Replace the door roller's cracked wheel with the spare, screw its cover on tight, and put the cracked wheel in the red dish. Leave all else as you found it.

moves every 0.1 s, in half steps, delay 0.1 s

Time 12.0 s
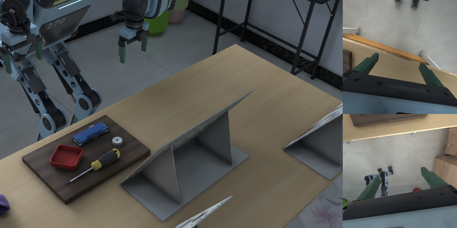C539 R391726579500600500437500422110e316688587 L478748637501600501563499577110e505716705

hold
B501499500
B503495499
B507491498
B510486496
B513482495
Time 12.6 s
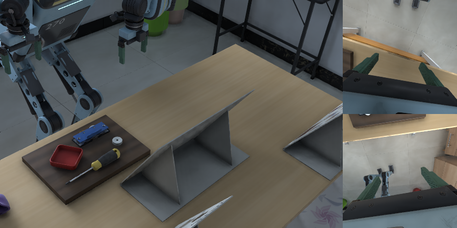C539 R390726576500600500437500422110e314688583 L477748634501600500564499577110e505716700

B516478495
B518475494
B520472493
B523469492
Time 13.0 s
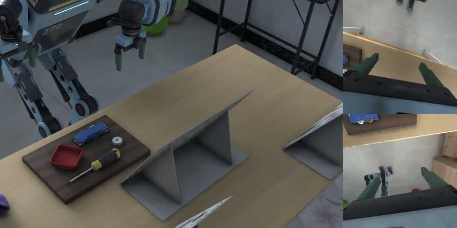C539 R387726563500600500436500423110e311688570 L475748619501600501565499576110e503716684

B525466491
B525465491
B526463491
B526463491
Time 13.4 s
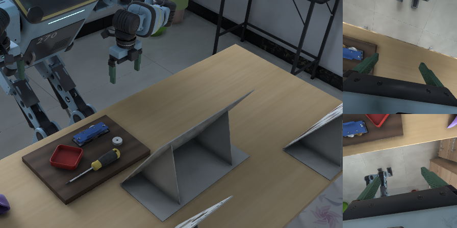C539 R382726547500600500434500425110e307688558 L472748601501600501567499574110e502716667

B526464491
B526464491
B526465491
B524467492
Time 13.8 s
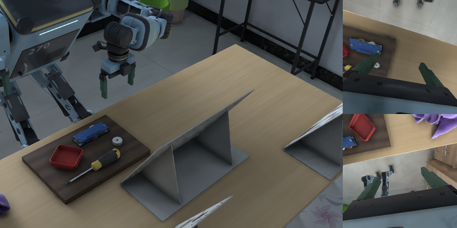C539 R375726524500600500432500427110e300688535 L466748576501600501569499572110e498716638

B522469492
B521471493
B519474494
B516478495
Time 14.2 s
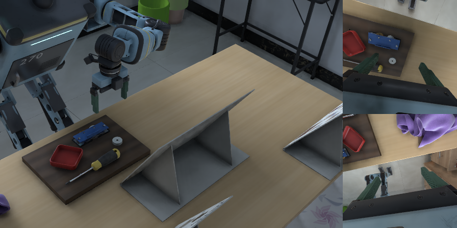C539 R370726509500600500430500428110e296688524 L462748559501600501571499571110e496716623

B513483495
B510486496
B506491498
B503495499
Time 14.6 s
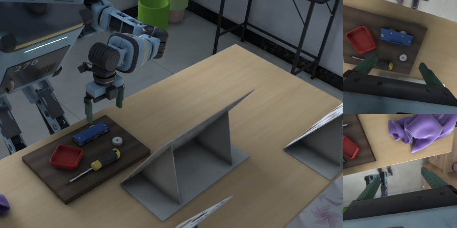C539 R367726499500600500429500430110e293688514 L459748546501600501572499570110e494716610

hold
hold
hold
hold
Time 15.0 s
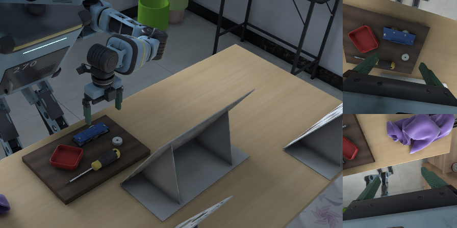C539 R366726498500600500429500430110e292688514 L459748546501600501572499570110e494716610

hold
R500496500 L500494500
R500482500e497468510 L500480500e498478502
R500464502e497440518 L500464500e496460504
R500450502498500500500e498430520 L500452500e496450504
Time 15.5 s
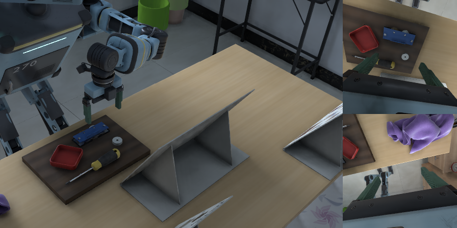C539 R366723498500600500429500430110e292681516 L459744546501600501572499570110e494711610

R500452500e499438516 L500452500e496454504
R500458498e499446512 L500458500e496458504
R500464498e499450510 L500464500e496462504
R500468500e499452510 L500468500e496464504
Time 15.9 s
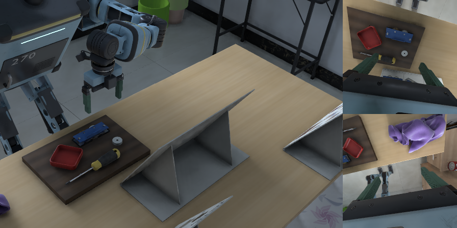C539 R366714498500600499429500430110e292671518 L459735546501600500572499570110e493703611

R500472500e499452508 L498474500e496466504
R500488500e500464504 Le498478504
Re502484502 L500502500
R500502500502500500500 L502504500
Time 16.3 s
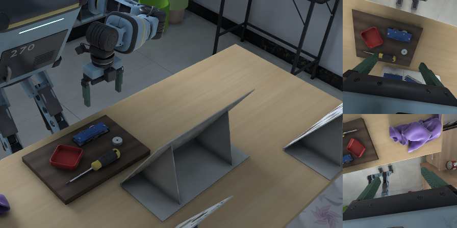C539 R366708498500600499429500430110e292661520 L459730546501600500572499570110e492696611

hold
hold
hold
R500500498
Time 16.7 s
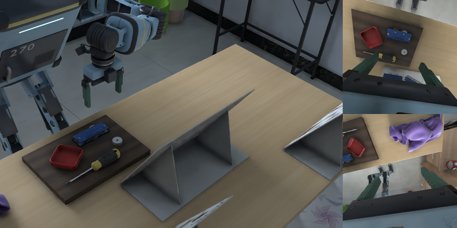C539 R366709498500600500429501430110e293661520 L459730546501600501572499570110e492697611

R498500496
R494500496500498498500
R492500493500496496500
R489500491500494496500e488508505
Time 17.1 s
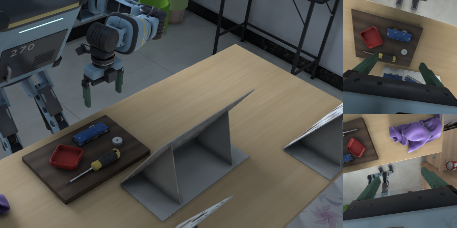C539 R365709497501600500430501429110e292662520 L459730546501600501572499570110e492697611

R487502489500494496500e485508507
R485502489498494496500e482516505
R483504487498492494500e480524502
R481506485501488492500e480528502
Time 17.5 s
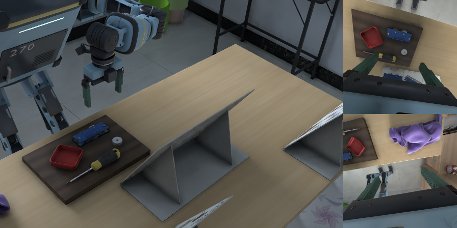C539 R362709494506600500434504425110e287666521 L459730546501600501572499570110e492697612

R481506483501486492500e480532502
R481508483501486492500e482534501
R483512483501484492500e482538499
R485514483499480490500e482542499
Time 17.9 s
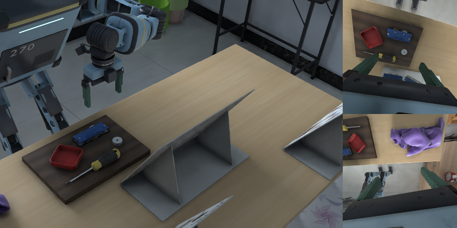C539 R358711490513599502444509418110e283675521 L459730546501600501572499570110e492697612

R489518483499478490500e486544497
R495520484499476490500e490546493
R501522484499472490500e495550490
R505522484497470490500e501552486
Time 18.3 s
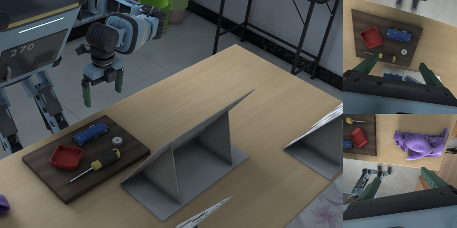C539 R357715487520598504459512410110e281682520 L459730546501600500572499570110e492697612

R511524487497466490500e505552484
R521522490497464490500e513548481
R529522490495462490500e520548477
R535520491493458489500e526546474 Le502500500
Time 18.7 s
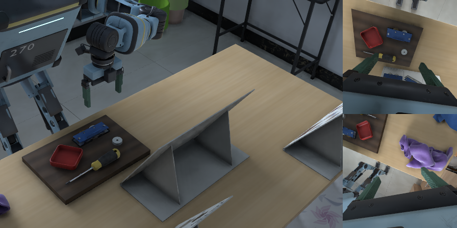C539 R360720484526596507485512402110e283693516 L459730546501600501572499570110e492697612

R543516491491456491500e530540470
R553512494489452491500e543536467
R562514497491452491500e549530466
R578518500495456492500e561528463
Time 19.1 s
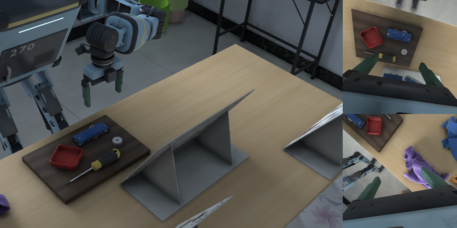C539 R370723483530595511520505402110e290703510 L459730546501600501572499570110e492697612

R600524506498464494500e582528456
R613532515506472496500e594522457
R618536525510478499500e595514463
R616532531508482501500e599506469
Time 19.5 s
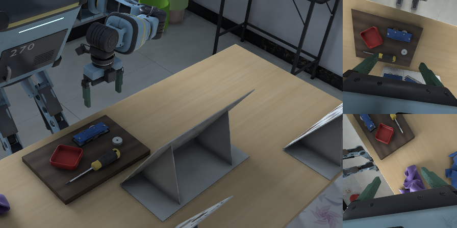C539 R392729485530593521545505411110e308708501 L459730546501600501572499570110e492697611

R614528537506484502500e600500476
R609526540502484504500e600490482
R601524542498484506500e595486489
R591520543495484508500e593480495
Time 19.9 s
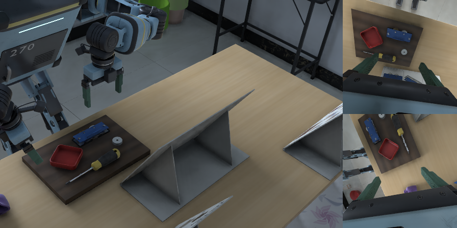C539 R417735493524593527556510418110e330708495 L459730546501600501572499570110e492697611

R585516543493486510500e590474501
R577514540491488509500e588468505
R569512537487488509500e579468510
R562510533485488509500e571468515
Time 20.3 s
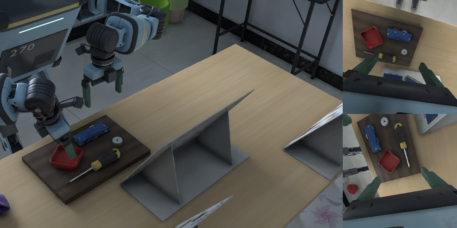C539 R437740503512597523565510425110e355701496 L459731546501600501572499570110e492697611

R556506528485490507500e567466517
R550508526485494507500e561468519
R542510523485496507500e557470520
R537504517485496507500e550470522
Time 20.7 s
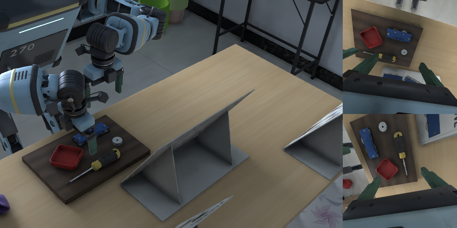C539 R447741509506599514569506428110e366696499 L459731546501600501572499570110e492697611

R533506515488496505500e544476521
R529506514490498503500e537480519
R523504510490500503500e527484516
R517504509492500503500e523490514
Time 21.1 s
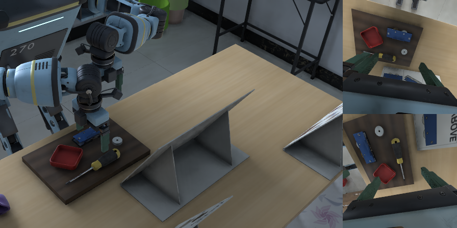C539 R454743512502600505570502429110e376690504 L459731546501600501572499570110e492696612

R516498505494500502500e515490511
R510502505496500502500e511490509
R506502502496500502500e510496507
R502500500498500500500e500500500
